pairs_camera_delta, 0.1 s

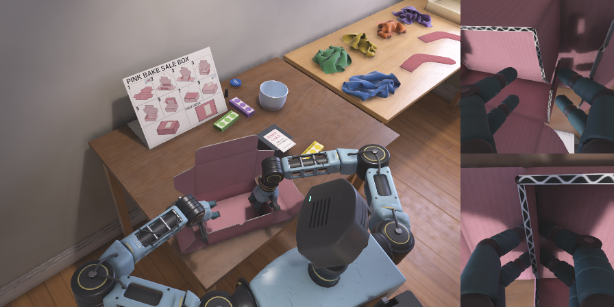R 115 192 1301, -9 63 77, -92 24 -30, 0, tips 18 -7 131, 19 7 130, -19 7 127, -19 -7 127. L -91 206 1196, 10 23 97, -94 33 2, 44, tips 19 30 131, 19 -30 131, -19 -30 131, -19 30 131. Base. Camera 1093, 7 -68 -73

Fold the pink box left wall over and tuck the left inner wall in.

R: position x=+1 y=+3 z=+3 rotation rx=-0.2 ry=+0.4 rz=+0.0 thumb thumb_x=+0 thumb_y=+1 thumb_z=+0 index index_x=+0 index_y=-11 index_z=-5 middle middle_x=+0 middle_y=-11 middle_z=-6 ring ring_x=+0 ring_y=+11 ring_z=-5 | L: position x=+0 y=+0 z=+4 rotation rx=+3.8 ry=-5.1 rz=+2.8 grip=+7 thumb thumb_x=+0 thumb_y=+6 thumb_z=+0 index index_x=+0 index_y=-1 index_z=+0 middle middle_x=+0 middle_y=-1 middle_z=+0 ring ring_x=+0 ring_y=+1 ring_z=+0 | base forward=+0 left=+0 turn_left=+0.0
